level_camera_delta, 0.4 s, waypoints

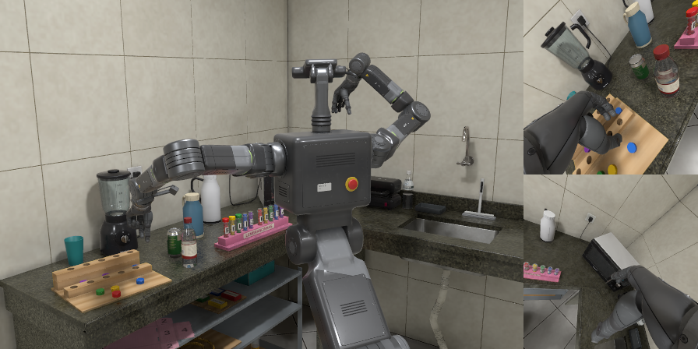R 338 141 2076, 0 100 0, -40 0 92, 96, tips 15 -12 123, 21 106 124, 4 106 125, -13 107 122, -28 104 102. L -402 519 1572, 1 100 1, 42 0 -91, 34, tips 15 -22 125, 24 -71 125, 7 -71 126, -10 -41 66, -21 -40 59. Base. Camera 681, 0 19 98, 100 1 0

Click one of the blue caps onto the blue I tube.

R499500500500500500500 L480592466499501501500t500500500i500499500m500500500r500500500l500500500 B500500500
